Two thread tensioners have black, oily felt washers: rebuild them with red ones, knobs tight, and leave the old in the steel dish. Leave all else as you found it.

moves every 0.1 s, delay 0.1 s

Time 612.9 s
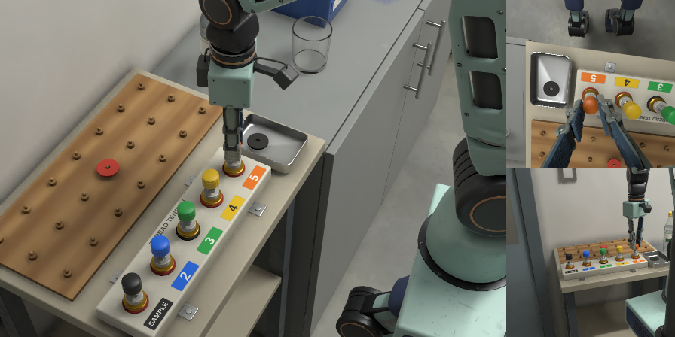C550 R497720447500600500491500400024e559601408

R500501500500500500510
hold
hold
hold
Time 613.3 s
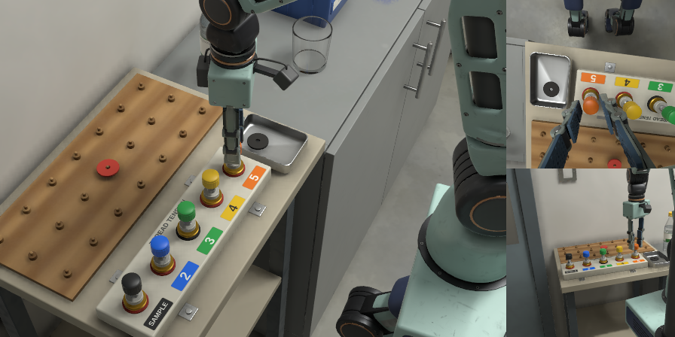C550 R497720447500600500491500400034e559601408

R500500500500496500500
R500500500500476500500
R500500500500456500500
R500499500500446500500
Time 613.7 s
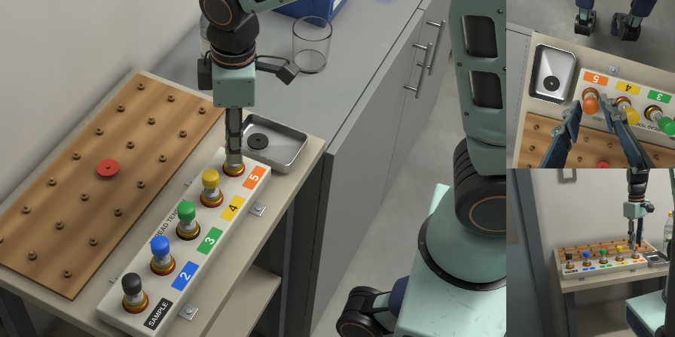C550 R497720447500600500515500401034e559601409

R500499500500444500500
R500500500500444500500
R500500500500444500500
R500500500500444500500
